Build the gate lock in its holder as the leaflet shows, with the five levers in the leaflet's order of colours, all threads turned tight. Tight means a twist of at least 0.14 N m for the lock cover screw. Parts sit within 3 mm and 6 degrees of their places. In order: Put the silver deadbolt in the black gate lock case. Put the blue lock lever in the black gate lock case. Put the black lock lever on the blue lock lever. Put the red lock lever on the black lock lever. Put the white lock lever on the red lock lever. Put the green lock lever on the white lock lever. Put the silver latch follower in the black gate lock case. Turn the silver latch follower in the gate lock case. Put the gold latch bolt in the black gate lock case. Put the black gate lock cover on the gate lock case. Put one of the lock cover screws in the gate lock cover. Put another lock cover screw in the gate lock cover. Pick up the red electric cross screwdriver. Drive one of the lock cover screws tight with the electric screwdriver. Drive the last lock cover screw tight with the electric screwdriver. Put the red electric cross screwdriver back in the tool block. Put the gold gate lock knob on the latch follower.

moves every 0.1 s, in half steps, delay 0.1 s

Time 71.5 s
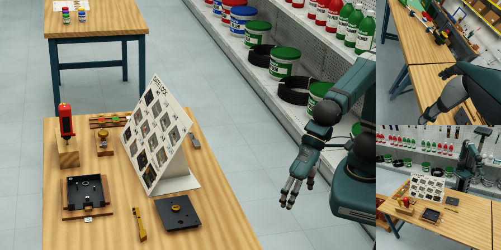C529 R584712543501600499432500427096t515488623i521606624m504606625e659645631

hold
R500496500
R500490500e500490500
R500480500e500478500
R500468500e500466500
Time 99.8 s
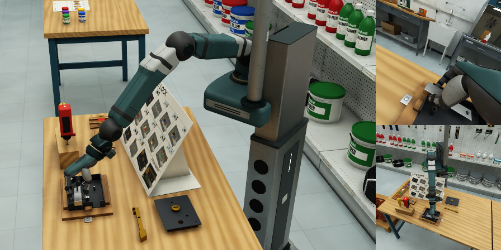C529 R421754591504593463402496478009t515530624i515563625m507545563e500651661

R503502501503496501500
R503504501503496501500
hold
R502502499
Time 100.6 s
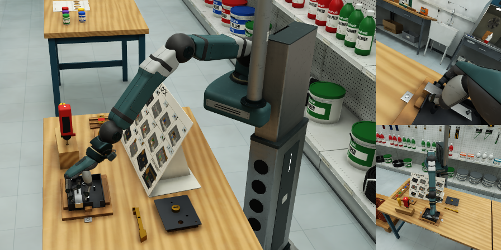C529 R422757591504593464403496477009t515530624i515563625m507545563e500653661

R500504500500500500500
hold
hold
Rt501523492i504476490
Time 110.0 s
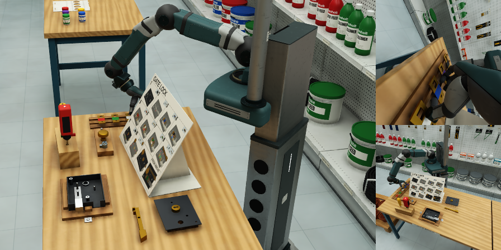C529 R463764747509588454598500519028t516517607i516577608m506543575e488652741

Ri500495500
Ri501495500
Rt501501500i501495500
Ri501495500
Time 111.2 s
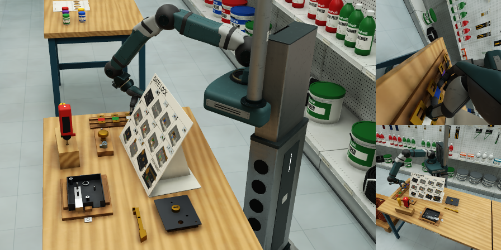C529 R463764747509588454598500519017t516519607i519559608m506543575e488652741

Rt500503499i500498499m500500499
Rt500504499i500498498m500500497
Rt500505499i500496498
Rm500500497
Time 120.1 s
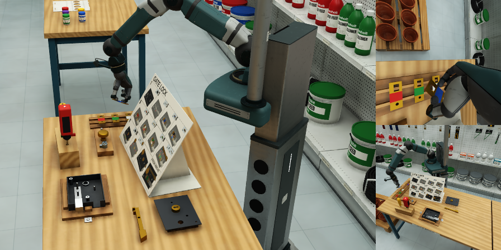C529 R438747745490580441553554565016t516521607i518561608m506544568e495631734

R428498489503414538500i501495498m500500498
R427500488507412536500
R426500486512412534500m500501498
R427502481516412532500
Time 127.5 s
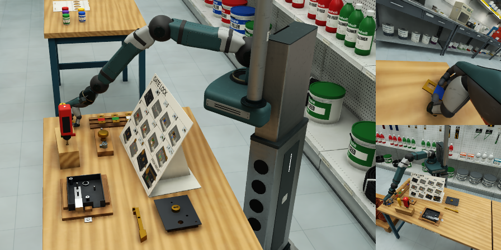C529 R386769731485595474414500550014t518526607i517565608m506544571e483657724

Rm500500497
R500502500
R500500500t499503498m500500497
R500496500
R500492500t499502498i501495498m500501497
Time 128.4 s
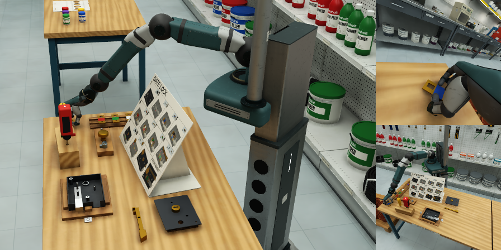C529 R387767731485595474414500550014t517526607i517565609m506544565e483656724

hold
hold
R500482500
R498460496500498500500
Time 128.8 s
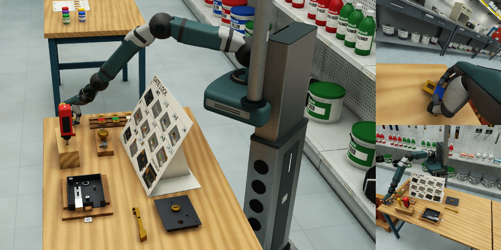C529 R386766731485595474414500550014t517526607i518565608m506544567e483655724

R498430479500496500500
R497406462500494500500
R497388451500492500500
R497384447500492500500
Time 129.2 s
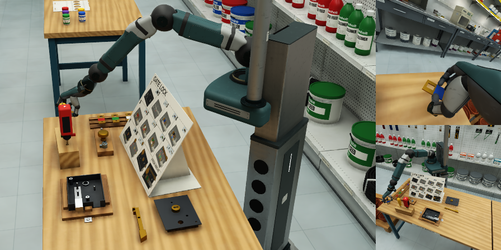C529 R386753727485595474412499548014t517526607i518565608m506544567e486645722

R497382442499490498500
R497382442499490498500
R497382442500490500500m500500501
R499384442500492500500t500502498i501495498
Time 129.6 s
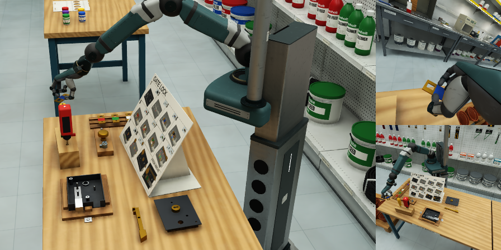C529 R385728716487595473409500542014t517526607i518565608m506544567e493629716

R502388434500490500500t500503498m500500499
R504396422500488500500m500500498
R505414404500486500500m500500497
R509434389500484500500
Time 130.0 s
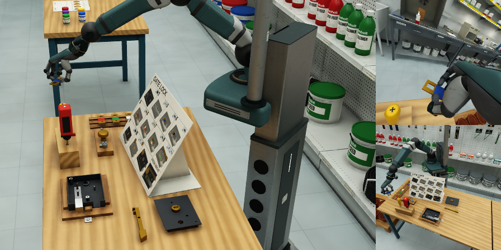C529 R386704702489595472406499535014t517526607i518565608m506544567e500619711

R514454379500480500500
R519470372500480500500
R525484370500480500500
R531494369500480500500
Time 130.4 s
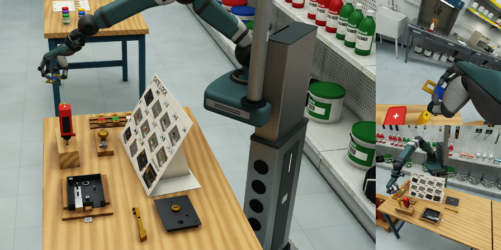C529 R389693678492595471403499522013t517526607i518565609m506544565e504615702

R536506371498480501500
R540516374498480501500
R544532379500480500500
R545546385500482500500
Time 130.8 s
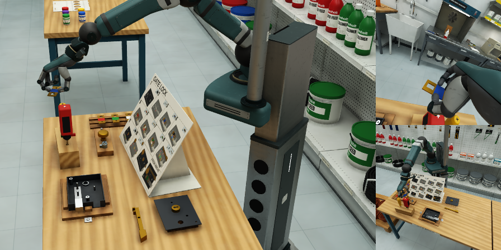C529 R396694651497595470400499507013t517526607i518565609m506544565e506615693

R545564396498484501500t500502498i500495498
R541580408498484501500m500500501
R539596423500486500500
R535606435500488500500
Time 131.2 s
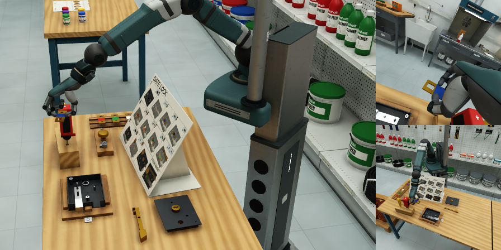C529 R405707629500595470400499494014t517526607i517565609m506544565e505620684

R536610441498490501500t499501499i501496498m500500501
R535610444498490501500m500500501
R535610444498490501500t499502499i501495498
R534606446500490500500
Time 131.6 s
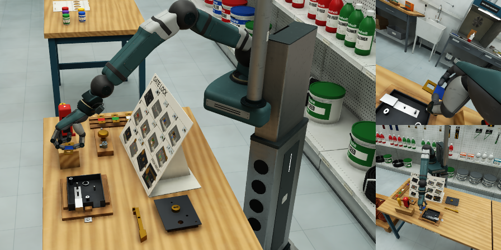C529 R412730616503595470401499486014t517526607i518565608m506544566e501631675

R527586460t500503498i501494498m500500499
R516562476498496501500
R509540490m500500498
R503522497t500501499i501496498m500500499
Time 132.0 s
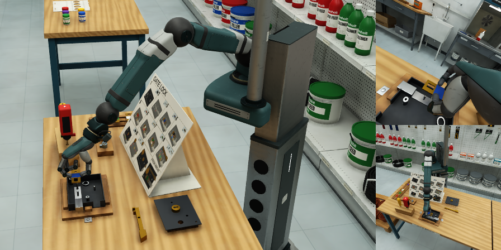C529 R418749608505595470402499481013t517526607i518565609m506544566e499643668

R500508500i500496498m500500501
Rm500500502
hold
Rm500500502
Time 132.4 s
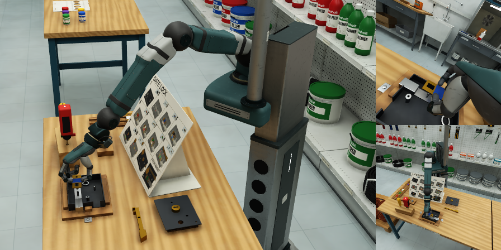C529 R418752607504595469402498481014t517526607i517565609m506544567e498645668

R500502500
R501510502495498509500
R503518501492498517500
R503520503492498517500
R503520501494500511500
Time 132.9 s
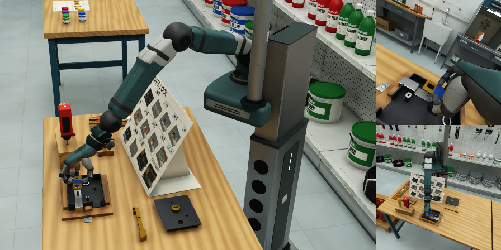C529 R418755607499594467402492480014t517526607i517565609m506544568e498646668

R503514501496500506500
hold
R500502500
R498502501
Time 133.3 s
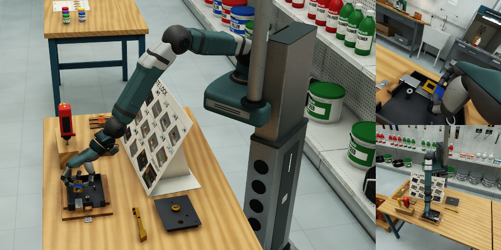C529 R418757607494593464403486480014t517526607i517565609m506544568e497648667

R498502501
hold
R501500497
R501502497
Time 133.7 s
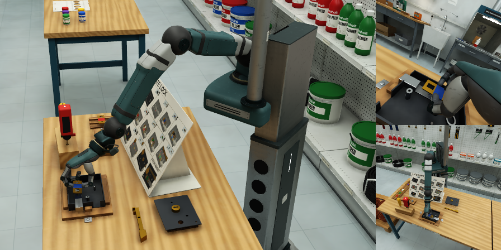C529 R418758607494593464403486480014t517526607i517565609m506544568e497648667

R500502500
R501504502
R501508502
R501512502
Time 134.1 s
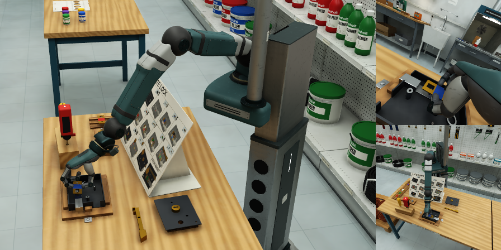C529 R418759607494593464403486480014t517526607i517565609m506544568e497649667

R501510502
hold
hold
hold
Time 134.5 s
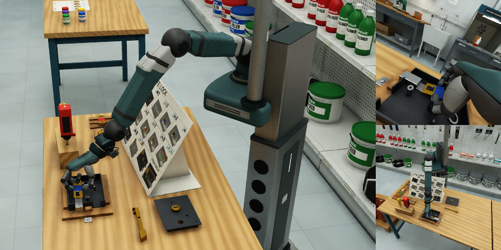C529 R418760607494593464403486480014t517526607i517565609m506544568e497650667

R500502500
hold
R500502500
hold
R500502500
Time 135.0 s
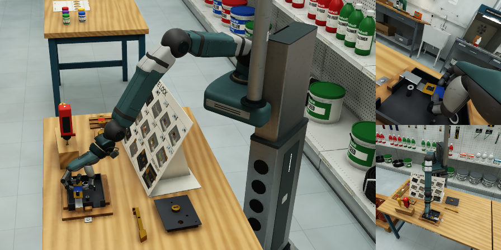C529 R418761607494593464403486480014t517526607i517565609m506544568e497651667

hold
hold
Rt499501499i500498499
Rt500501500i500500501
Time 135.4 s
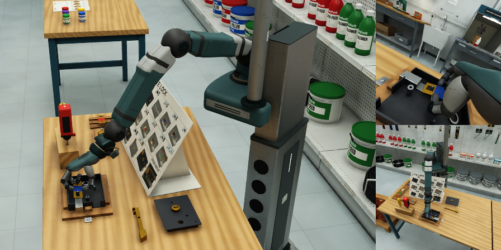C529 R418761607494593464403486480014t517526607i517565608m506544568e497651667

Rt500498500i500502500
Rt500495501i500504500
Rt500496500
Rt500499500i499504500
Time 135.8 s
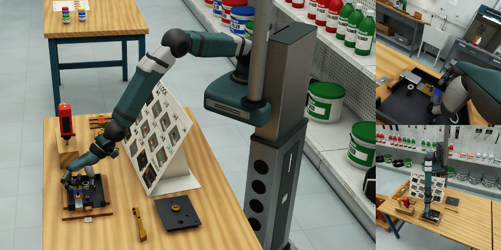C529 R418761607494593464403486480017t517523607i518566608m506544568e497651667

hold
Ri499503501
Ri499503501
hold
Ri499504501
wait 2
R500486500t499495500i498510501m500500503
R502468506499502498500i498510500m500500504
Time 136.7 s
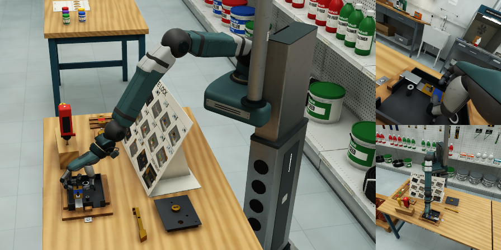C529 R418761607494593464403486480019t517523607i517570608m506544568e497651667

R512448532499508494500t499496499i499505499m500500505
R524434561497514488500i500499499
R534430584496520485500i501496499m500500502
R541432596496524480500
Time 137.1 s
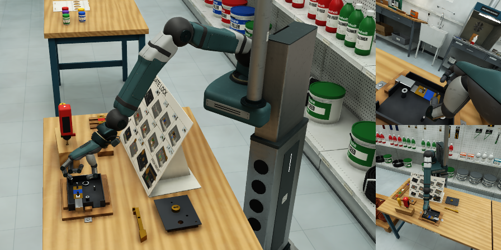C529 R420751614496593463402490486027t516519606i516578608m506544573e499639671

R547432600496526480500i500498500m500500501
R552432602496526480500
R556432600496528480500
R557432597495528478500
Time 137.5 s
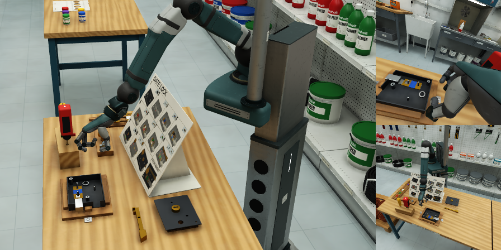C529 R430736634501591459400502504026t516519606i516575608m506544574e507619682

R560430594495530478500
R563430591496530480500
R566430589494530481500
R568430588496530480500
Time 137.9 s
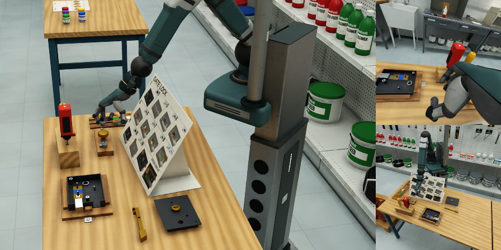C529 R443722653504589455405517525026t516519606i516575608m506544574e521603694

R565432592494536476500
R559436597493544473500
R544446607490558467500
R528458616488572462500
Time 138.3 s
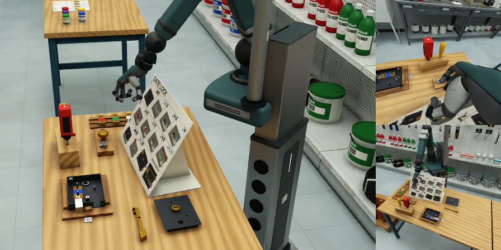C529 R457707672505586449418533548026t516519606i516575608m506544574e540592705

R509474622488580457500
R495488622489584455500
R489496622490586456500
R491498621493588457500
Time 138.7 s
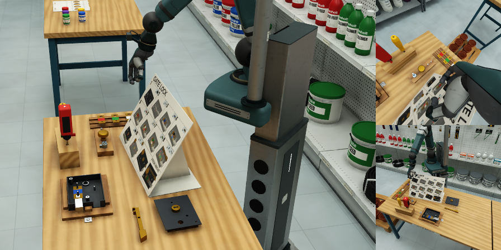C529 R460701695497580440468556577026t516519606i516575608m506544574e545591710

R499500620495588459500
R506504617497588458500
R518514614499588457500
R528528607502586458500
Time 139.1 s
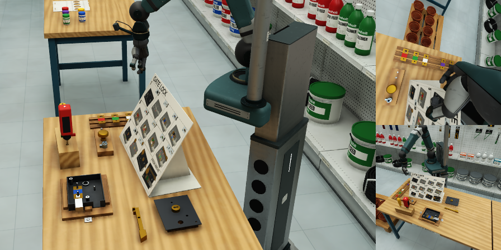C529 R459701720484581443536558573026t516519606i516575608m506544574e535594716

R545548594504580459500
R555568579504574459500
R562586558506564463500
R566598543507556466500
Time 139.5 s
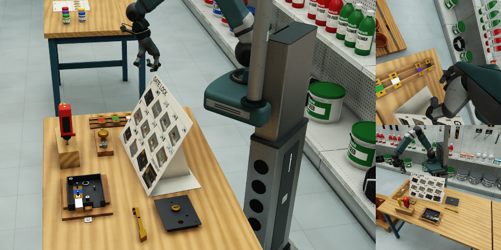C529 R468710742479588456584539537026t516519606i516575608m506544574e524600727

R569600534506550469500
R569600529506546469500
R564594523507542471500
R558584519506538473500
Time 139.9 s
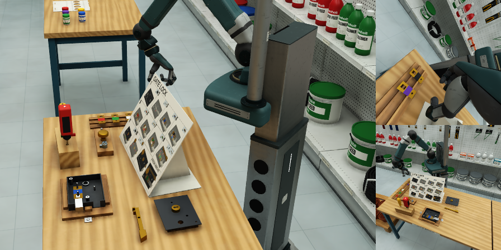C529 R485734752488594468599513499026t516519606i516575608m506544574e512614741

R541560511505528481500
R524536505503516488500
R511516500502508495500
R504506498
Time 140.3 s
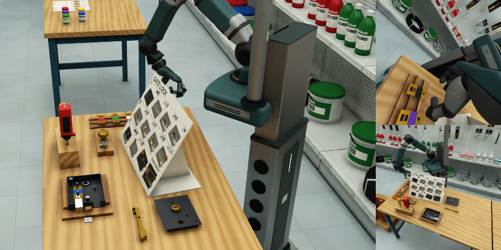C529 R493745755494596472598501482026t516519606i516575608m506544574e509620746

hold
hold
R498512501t500499500i500501500
R498528501
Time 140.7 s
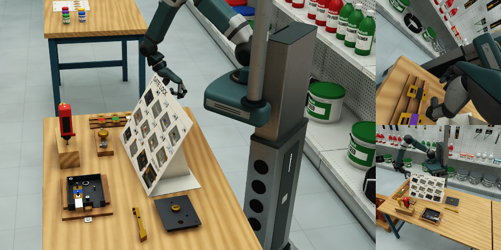C529 R493746755494596473598500481026t516519606i516575608m506544574e509620746

R498550501499500498500
R497564499
R499562498
R500548500
